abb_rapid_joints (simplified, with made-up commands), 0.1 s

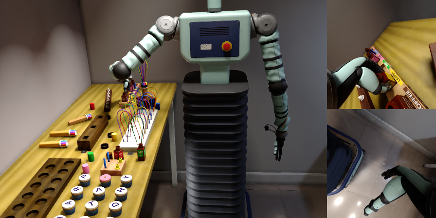R joints -11 13 0 45 34 -51 17, 55 -335 555, -67 24 -70, 64 -27 -72, 81, tips 13 -10 103, 18 89 104, 3 90 105. L joints -34 45 22 102 82 -54 -10, 231 536 878, -1 0 -100, -100 2 1, 26, tips 13 -19 104, 18 -58 105, 4 -57 105. Torso joints 370. Base. Camera -1773 -22 1588, 91 15 -37, 14 -99 -6
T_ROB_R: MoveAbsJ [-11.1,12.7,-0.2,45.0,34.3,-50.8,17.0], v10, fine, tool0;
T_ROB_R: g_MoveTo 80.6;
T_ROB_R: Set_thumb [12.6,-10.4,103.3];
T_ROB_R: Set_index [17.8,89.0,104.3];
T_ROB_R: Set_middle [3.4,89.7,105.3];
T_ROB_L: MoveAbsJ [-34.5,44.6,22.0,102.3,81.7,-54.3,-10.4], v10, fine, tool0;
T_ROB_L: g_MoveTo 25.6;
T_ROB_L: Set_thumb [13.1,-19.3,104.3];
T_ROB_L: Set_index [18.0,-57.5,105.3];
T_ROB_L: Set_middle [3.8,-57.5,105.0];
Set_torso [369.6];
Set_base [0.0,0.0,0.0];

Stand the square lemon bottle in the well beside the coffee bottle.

T_ROB_R: MoveAbsJ [-11.2,12.7,-0.2,45.1,34.3,-50.9,17.0], v10, fine, tool0;
T_ROB_R: Set_thumb [12.6,-10.3,103.3];
T_ROB_R: Set_middle [3.4,89.6,105.3];
T_ROB_L: MoveAbsJ [-34.7,44.8,22.5,103.0,81.9,-55.0,-9.6], v30, fine, tool0;
T_ROB_L: g_MoveTo 27.5;
T_ROB_L: Set_thumb [13.2,-18.9,104.2];
T_ROB_L: Set_index [17.9,-59.1,105.3];
T_ROB_L: Set_middle [3.8,-58.2,105.1];
Set_base [-0.1,0.0,0.0];
